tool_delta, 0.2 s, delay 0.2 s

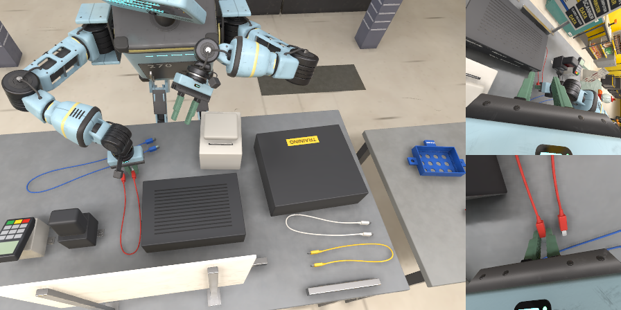R -315 990 525, 1 100 0, -97 1 -22, 12. L -119 726 567, -34 63 -70, -82 -57 -11, 34. Base. Camera 1012, 4 85 52, 100 -5 0

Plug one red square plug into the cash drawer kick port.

R504491451511502462488 L442500551502502498500 B500500500
